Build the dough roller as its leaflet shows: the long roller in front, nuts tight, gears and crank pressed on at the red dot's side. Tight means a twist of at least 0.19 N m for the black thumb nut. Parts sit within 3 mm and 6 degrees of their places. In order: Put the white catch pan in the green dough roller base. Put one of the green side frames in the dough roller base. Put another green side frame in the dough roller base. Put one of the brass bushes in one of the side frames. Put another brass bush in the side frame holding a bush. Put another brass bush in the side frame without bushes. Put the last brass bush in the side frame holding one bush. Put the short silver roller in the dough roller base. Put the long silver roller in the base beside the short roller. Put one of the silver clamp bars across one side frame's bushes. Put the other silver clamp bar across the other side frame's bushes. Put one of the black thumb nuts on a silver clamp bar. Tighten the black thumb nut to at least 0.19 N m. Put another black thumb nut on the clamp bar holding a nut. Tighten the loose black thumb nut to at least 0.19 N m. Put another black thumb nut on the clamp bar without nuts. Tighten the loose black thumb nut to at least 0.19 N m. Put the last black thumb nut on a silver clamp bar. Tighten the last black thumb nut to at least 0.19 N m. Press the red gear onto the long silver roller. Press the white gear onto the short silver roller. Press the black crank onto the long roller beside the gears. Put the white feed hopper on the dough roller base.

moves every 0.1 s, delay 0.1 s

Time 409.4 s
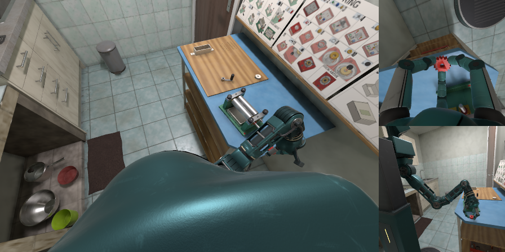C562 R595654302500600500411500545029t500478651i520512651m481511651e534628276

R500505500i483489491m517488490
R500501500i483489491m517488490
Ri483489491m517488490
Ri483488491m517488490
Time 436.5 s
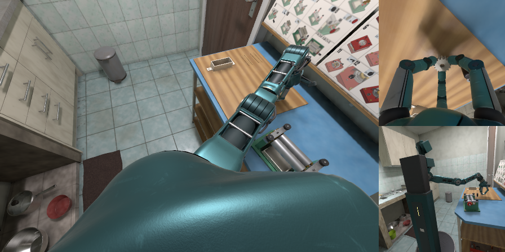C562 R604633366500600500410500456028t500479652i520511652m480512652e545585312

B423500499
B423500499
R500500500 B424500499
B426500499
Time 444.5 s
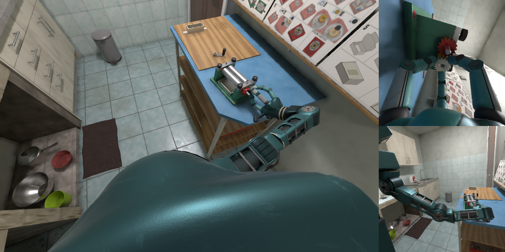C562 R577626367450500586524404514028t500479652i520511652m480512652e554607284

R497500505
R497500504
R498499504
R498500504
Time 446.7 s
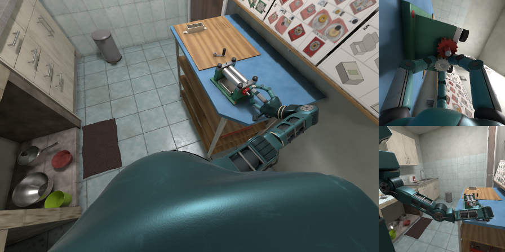C562 R576626368450500586524404514030t500478653i521512652m479512653e554607284

Rt500498499i501501499m499501499
Rt500498500i502501500m498501500
Rt500497500i503501500m497502500
Rt500497500i502501500m499501500
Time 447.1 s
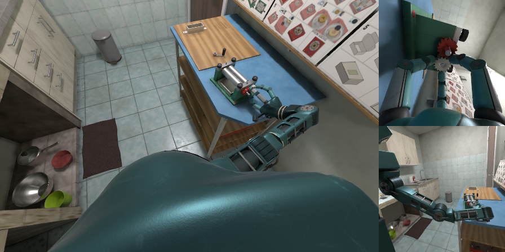C562 R576626368450500586524404514035t500475652i523513652m477513652e554607284

Rt500497500i501500500
hold
R501500498
R504500492
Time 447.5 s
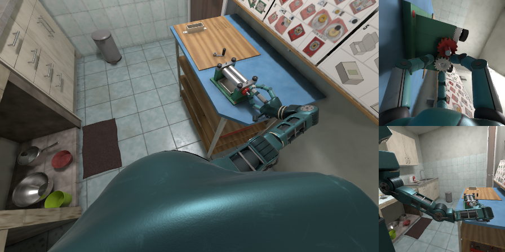C562 R576626368450500586524404514040t500472652i524514652m476514652e554607284

R506496489
R506489490
R504482494t500501500
R502478497t500507498i493496498m507496498
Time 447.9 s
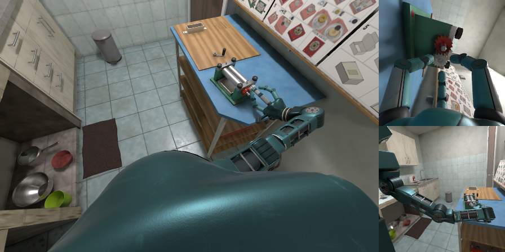C562 R578623364450500586524404514040t500472652i524514652m476514652e555607283

R500478499t500502500i499499500m501499500
R500480500t500504499i496498499m504498499
R500486500t500510496i487493494m513493494
R500493500t500501500i499499500m502499500
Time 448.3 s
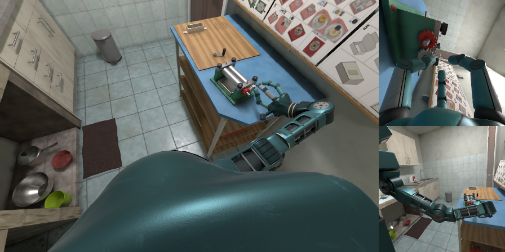C562 R579615363450500586524404514030t500477651i520512651m480512651e555607282

Rt500505499i494496498m506496498
Rt500494503i507504504m492504504
Rt500495502
R500498500
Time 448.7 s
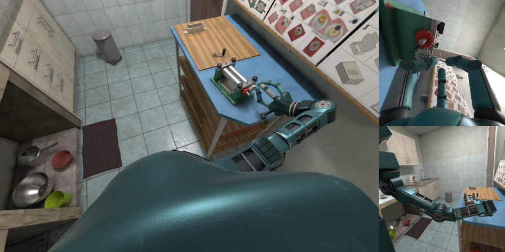C562 R579614363450500586524404514024t500479651i517510651m483510651e556606282

R500493500e499494500
R500486500e499486500
R500479500e499480500
R499474500e500479500
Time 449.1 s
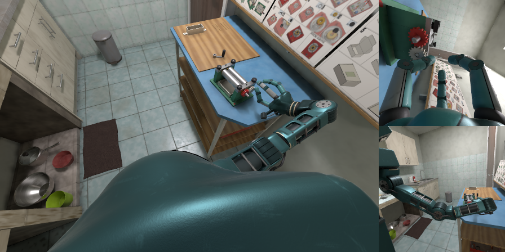C562 R579614363450500586524404514032t500475653i521512652m479512652e556607282

R499476500e500480500
R500479500e500481500
R500482500e500482499
R500482500e500481499
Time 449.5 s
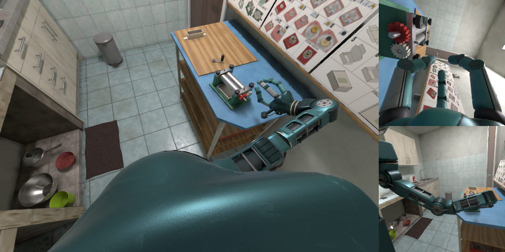C562 R578612363450500586524404514032t500475653i521512652m479512652e556607283

R500481500e499480499
R500480500e500480499
R500481500e500481500
R500481500e500481500
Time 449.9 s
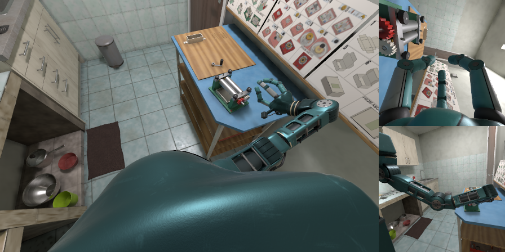C562 R578612363450500586524404514032t500475653i521512652m479512652e556607283

R500481500e499481499
R500481500e499481499
R500484500e499481499
R500490500e499485499
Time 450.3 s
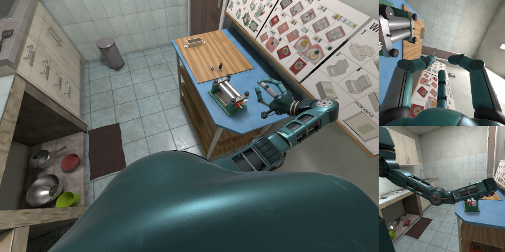C562 R579612363450500586524404514032t500475653i521512652m479512652e556607283

Re499492499
hold
hold
hold
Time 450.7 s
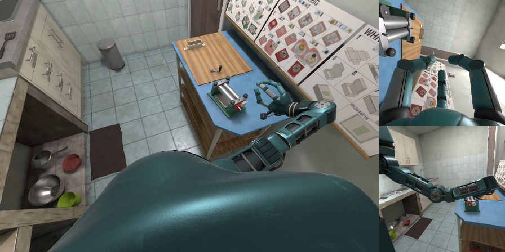C562 R579614363450500586524404514032t500475653i521512652m479512652e556606282

hold
B502500500
B508500500
B517500500
B528500501
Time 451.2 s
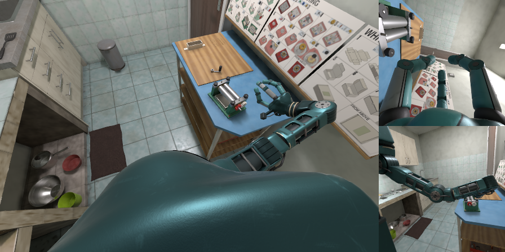C561 R578614364450500586524404513032t500475653i521512652m479512652e555606283

B537500501
B545500501
B552500501
B559500501
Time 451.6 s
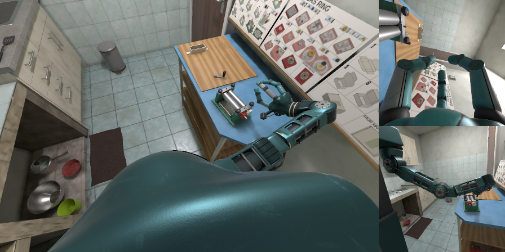C562 R579614363450500586524404514032t500475653i521512652m479512652e556606280

B564500502
B569500502
B572500502
B574500502
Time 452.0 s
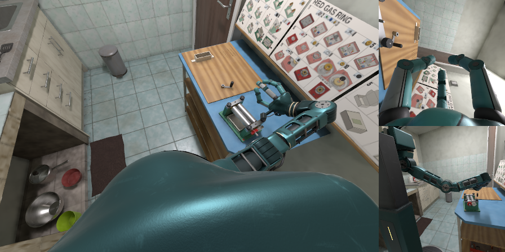C561 R578614364450500586524404514032t500475653i521512652m479512652e557606279

B574500502
B573500502
B570500502
B567500502
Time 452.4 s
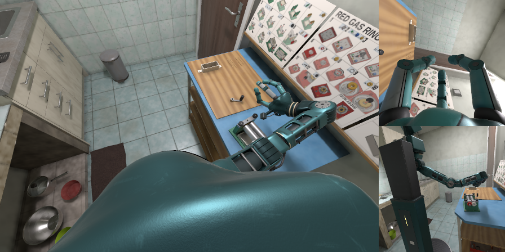C562 R579614363450500586524404514032t500475653i521512652m479512652e557606279

B562500501
B557500501
B550500501
B542500501
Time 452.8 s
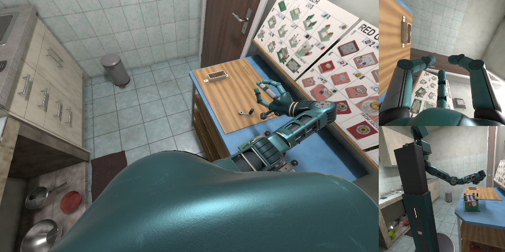C562 R579614363450500586524404514032t500475653i521512652m479512652e557606279

B533500501
B524500501
B515500500
hold
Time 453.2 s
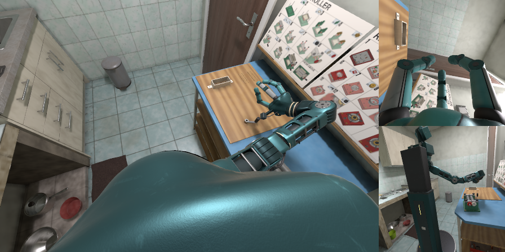C562 R579614363450500586524404514032t500475653i521512652m479512652e556606281

hold
hold
hold
hold
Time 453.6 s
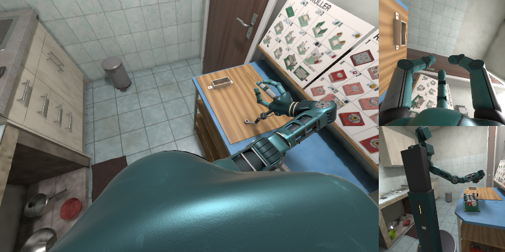C561 R579614364450500586524404514032t500475653i521512652m479512652e555606283

hold
hold
hold
R500502499498499497500
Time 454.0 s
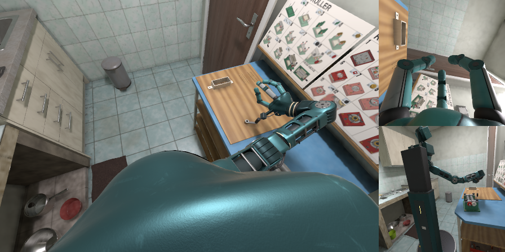C562 R579614363450500586524404514032t500475653i521512652m479512652e556606282

R500505499495498494500
R501508498492496491500
R501511498490495489500
R501512497489494487500
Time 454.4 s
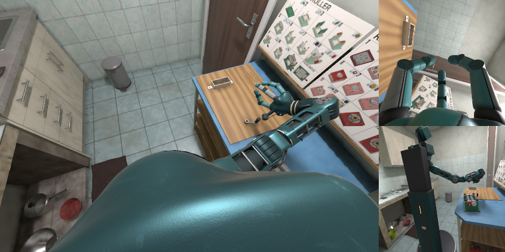C562 R579617363447511584514403522032t500475653i521512652m479512652e556605284

R501512497488494487500
R502512498489494487500
R502513499489494487500
R502513500489494487500
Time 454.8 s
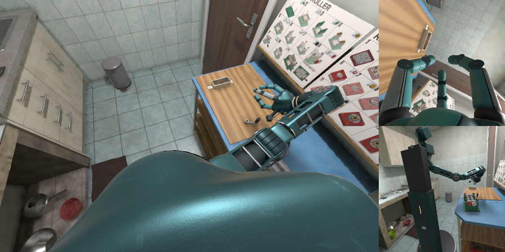C562 R579623361444534576494407537033t500475653i521512652m479512652e557600288

R502513500489494487500
R502513499489494487500
R501513499489494487500
R501512499489495486500
